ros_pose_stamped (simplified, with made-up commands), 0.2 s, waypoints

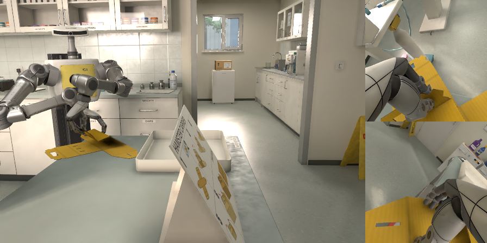R 511 -88 838, 4 -4 -100, 54 84 -1, 69, tips 12 8 134, 25 94 135, 7 93 135, -11 94 131. L 624 -196 890, -5 28 -96, 1 96 28, 0, tips 16 -37 132, 24 -49 134, 6 -49 134, -11 -51 131. Base. Camera 1968 -655 1236, -76 61 -22, 63 77 -2
right_pose: {position: {x: 0.5113, y: -0.0877, z: 0.8380}, orientation: {x: 0.283, y: 0.959, z: -0.012, w: 0.023}}
right_gripper: {position: 0.0693}
right_thumb: {thumb_x: 0.0116, thumb_y: 0.0081, thumb_z: 0.1340}
right_index: {index_x: 0.0249, index_y: 0.0941, index_z: 0.1352}
right_middle: {middle_x: 0.0069, middle_y: 0.0933, middle_z: 0.1351}
right_ring: {ring_x: -0.0113, ring_y: 0.0944, ring_z: 0.1313}
left_pose: {position: {x: 0.6237, y: -0.1959, z: 0.8901}, orientation: {x: -0.002, y: -0.989, z: -0.144, w: 0.027}}
left_gripper: {position: 0.0000}
left_thumb: {thumb_x: 0.0165, thumb_y: -0.0368, thumb_z: 0.1320}
left_index: {index_x: 0.0239, index_y: -0.0485, index_z: 0.1337}
left_middle: {middle_x: 0.0059, middle_y: -0.0488, middle_z: 0.1341}
left_ring: {ring_x: -0.0111, ring_y: -0.0509, ring_z: 0.1314}
base: {forward: 0.0000, left: 0.0000, turn_left: 0.000}

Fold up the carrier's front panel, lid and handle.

right_pose: {position: {x: 0.5109, y: -0.0881, z: 0.8315}, orientation: {x: 0.283, y: 0.959, z: -0.024, w: 0.020}}
right_gripper: {position: 0.0700}
right_thumb: {thumb_x: 0.0114, thumb_y: 0.0081, thumb_z: 0.1339}
right_index: {index_x: 0.0257, index_y: 0.0950, index_z: 0.1355}
right_middle: {middle_x: 0.0069, middle_y: 0.0934, middle_z: 0.1351}
right_ring: {ring_x: -0.0113, ring_y: 0.0942, ring_z: 0.1313}
left_pose: {position: {x: 0.6245, y: -0.1957, z: 0.8891}, orientation: {x: -0.003, y: -0.990, z: -0.141, w: 0.027}}
left_thumb: {thumb_x: 0.0195, thumb_y: -0.0705, thumb_z: 0.1164}
left_index: {index_x: 0.0171, index_y: -0.0254, index_z: 0.1197}
left_middle: {middle_x: 0.0051, middle_y: -0.0368, middle_z: 0.1268}
left_ring: {ring_x: -0.0110, ring_y: -0.0511, ring_z: 0.1315}
base: {forward: 0.0001, left: 0.0000, turn_left: 0.000}
